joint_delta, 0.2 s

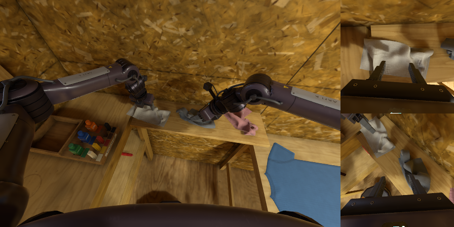R joints 82 58 -91 114 -52 -10 96, 517 -130 1138, 36 39 -85, 70 -72 -3, 60. L joints 85 28 -98 74 -65 -9 118, 621 130 1075, 25 -8 -96, -29 -96 0, 59. Torso joints 931. Base. Head 0 52. Camera 133 -1 1636, 62 0 -79, 0 -100 0

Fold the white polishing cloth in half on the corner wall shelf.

L484486492469511506475500 B500500500 E500500
